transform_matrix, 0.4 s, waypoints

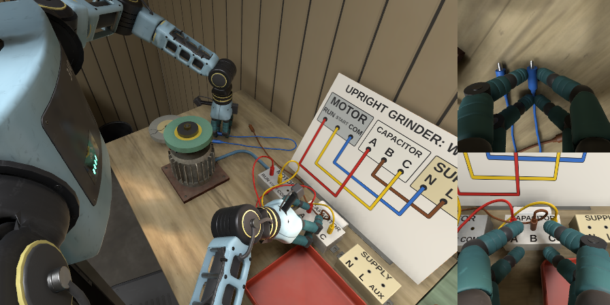R 479 -80 895, 80 15 -58, 22 -97 6, 22, tips 19 -19 131, 19 19 131, -19 20 131, -19 -20 131. L 417 344 815, -4 2 -100, 53 85 0, 8, tips 19 10 132, 19 -14 130, -19 -6 130, -19 8 130. Base. Camera 216 -342 1453, 22 66 -72, 95 -33 -2
right matrix: 0.555 0.217 0.803 0.479 0.171 -0.975 0.145 -0.080 0.814 0.056 -0.578 0.895; gripper: 0.022; thumb: 0.019 -0.019 0.131; index: 0.019 0.019 0.131; middle: -0.019 0.020 0.131; ring: -0.019 -0.020 0.131
left matrix: -0.848 0.529 -0.036 0.417 0.529 0.848 0.021 0.344 0.042 -0.001 -0.999 0.815; gripper: 0.008; thumb: 0.019 0.010 0.132; index: 0.019 -0.014 0.130; middle: -0.019 -0.006 0.130; ring: -0.019 0.008 0.130
base: 0.000 0.000 0.000

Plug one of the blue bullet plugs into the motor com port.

right matrix: 0.555 0.217 0.803 0.479 0.171 -0.975 0.145 -0.079 0.814 0.057 -0.578 0.895; middle: -0.019 0.019 0.131; ring: -0.019 -0.019 0.131
left matrix: -0.848 0.528 -0.038 0.417 0.528 0.849 0.019 0.345 0.042 -0.004 -0.999 0.820; gripper: 0.000; thumb: 0.018 0.008 0.131; index: 0.019 -0.012 0.130; ring: -0.019 0.006 0.130
